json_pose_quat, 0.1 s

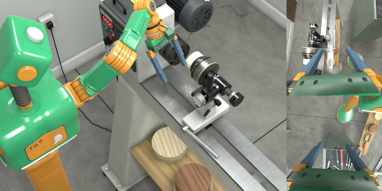R 273 -233 1307, 0 0 -100, 0 100 0, 80. L 173 454 1239, 50 9 -86, 13 -99 -3, 80. Camera 927 -169 2422, -50 33 -80, 60 80 -4
{"right": {"position": [0.273, -0.233, 1.307], "rotation": [0.001, 0.000, -1.000, 0.001], "gripper": 0.080}, "left": {"position": [0.173, 0.454, 1.239], "rotation": [0.032, -0.964, -0.058, -0.259], "gripper": 0.080}}

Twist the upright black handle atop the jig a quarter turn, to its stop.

{"right": {"rotation": [0.000, 0.000, -1.000, 0.000]}, "left": {"position": [0.166, 0.444, 1.239], "rotation": [0.026, -0.965, -0.057, -0.255]}}
